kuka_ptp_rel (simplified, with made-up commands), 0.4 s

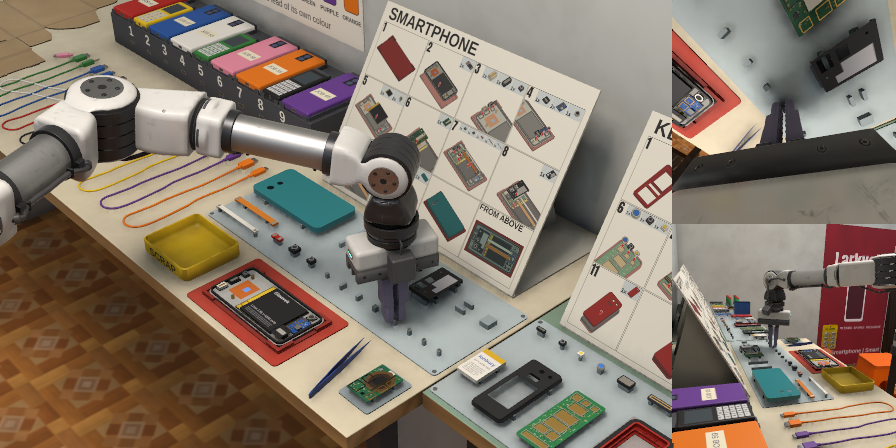R joints -16 90 98 87 90 82 57, 747 -258 20, 0 0 -100, 80 -61 0, 6. Torso joints 620. Camera -232 -897 949, 67 49 -56, 57 -82 -5

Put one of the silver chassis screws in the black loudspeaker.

PTP_REL {A1 -0.04, A2 -0.14, A3 0.10, A4 0.01, A5 0.15, A6 -0.23, A7 0.01}
GRIP(3.1)
